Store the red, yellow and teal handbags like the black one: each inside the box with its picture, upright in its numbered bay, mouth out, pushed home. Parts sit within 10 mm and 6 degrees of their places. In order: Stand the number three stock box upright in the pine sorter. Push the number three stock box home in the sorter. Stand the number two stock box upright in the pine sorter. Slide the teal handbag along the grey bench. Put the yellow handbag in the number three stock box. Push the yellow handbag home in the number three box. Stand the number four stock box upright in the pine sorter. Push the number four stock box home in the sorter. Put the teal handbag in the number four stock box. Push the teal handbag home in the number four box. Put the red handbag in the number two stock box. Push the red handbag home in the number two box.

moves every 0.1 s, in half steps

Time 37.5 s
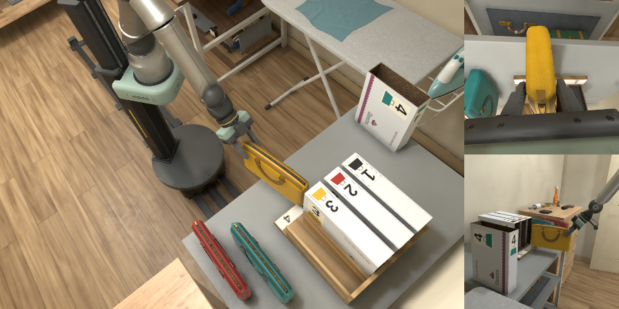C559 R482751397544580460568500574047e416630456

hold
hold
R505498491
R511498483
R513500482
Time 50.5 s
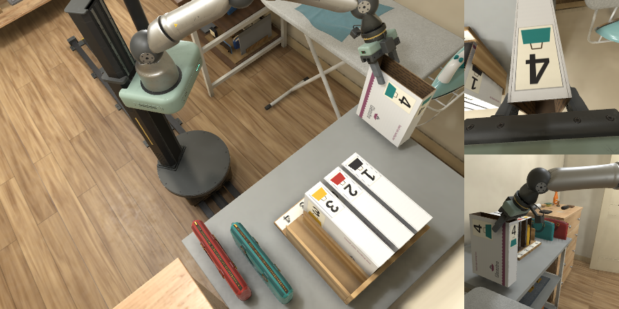C559 R590720436538577449581499559057e481670491

R473500487
R442500473
R419496467
R407498462499500502500
R402500460
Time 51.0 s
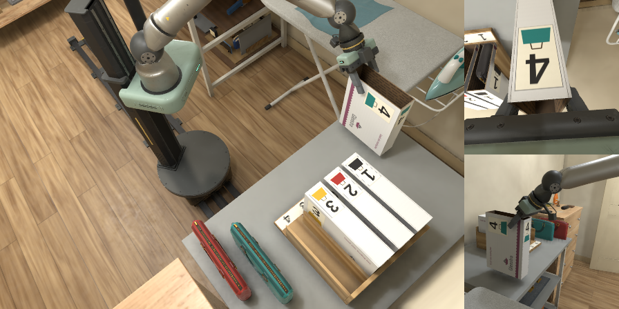C559 R571720427538577448581500559057e471654495

R401500458
R402500458
R403500457
R404500455500500500500
R407500452
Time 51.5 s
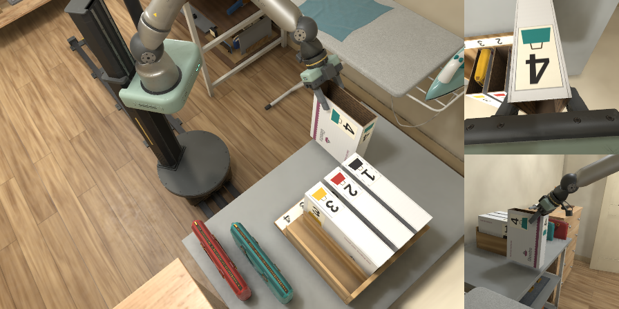C559 R544721415538577449580500559057e456638493

R407500447
R410500444
R413500441
R415500437
R415498436500498500500
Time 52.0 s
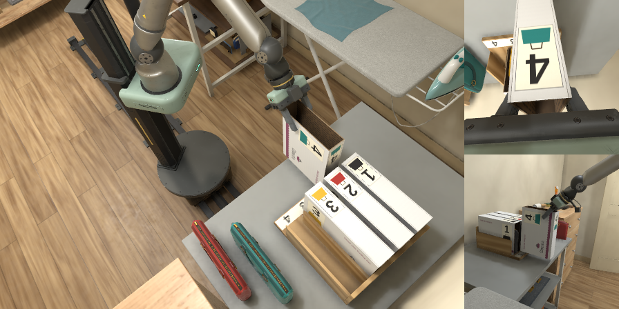C559 R522721400538577448581500559057e443628483

R415500437
R415500437
R415500436
R417500436502500501500
R420498440502498501500
